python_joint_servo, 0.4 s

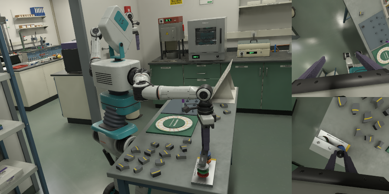R joints 88 140 -87 72 -89 92 159, -83 -741 931, 0 0 -100, 73 68 0, 28. L joints 157 24 -137 66 -35 107 -155, 437 243 1277, 0 0 -100, 0 -100 0, 128. Torso joints 345. Base. Camera -918 -1236 1519, 66 67 -32, 69 -72 -10
right.servo_j([1.531, 2.443, -1.521, 1.250, -1.550, 1.608, 2.766])
right.gripper.move(0.028)
left.servo_j([2.733, 0.414, -2.393, 1.158, -0.603, 1.876, -2.698])
left.gripper.move(0.128)
torso.move(0.345)
base.move(0.000, 0.000, 0.000)

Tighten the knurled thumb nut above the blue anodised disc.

right.servo_j([1.528, 2.447, -1.519, 1.258, -1.554, 1.603, 2.771])
right.gripper.move(0.039)
